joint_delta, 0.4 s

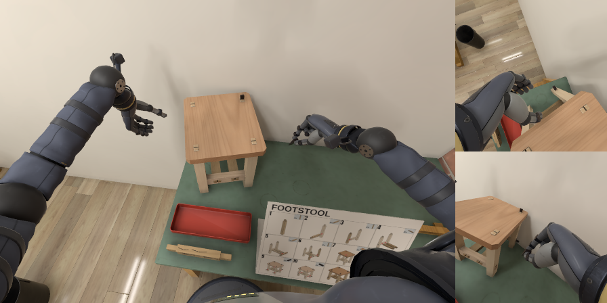R joints -17 56 6 119 52 -38 28, 483 -326 334, 28 35 -90, 96 -2 29, 0, tips 15 36 124, 16 53 126, 6 45 63, -10 43 56, -22 42 51. L joints 58 19 -50 69 47 -86 119, 672 95 333, 14 -68 -72, -25 -73 64, 58, tips 15 -10 124, 21 -84 125, 4 -83 125, -12 -84 122, -28 -86 110. Torso joints 880. Base. Head -14 54. Camera 121 -17 843, 58 -14 -80, -24 -97 0

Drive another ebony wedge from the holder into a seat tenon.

R763417326523384239645500t501508498i501492497r500500499l500500500 L500501500501501499500499t500500500i500500500m500501500r500500500l500500500 B500500500
